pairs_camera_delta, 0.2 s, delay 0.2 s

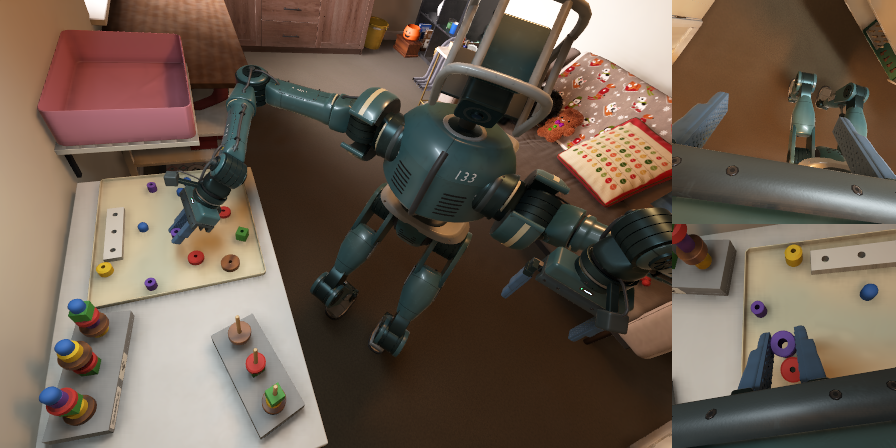R -372 23 765, -69 65 31, -47 -73 50, 23. L 352 150 561, -17 63 76, -80 -54 26, 110. Base. Camera 778, 17 -63 -76

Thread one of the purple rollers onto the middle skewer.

R: position x=+71 y=+47 z=-51 rotation rx=+0.3 ry=-1.4 rz=-1.6 grip=-22 | L: position x=+0 y=+0 z=+0 | base forward=+0 left=+0 turn_left=+0.0
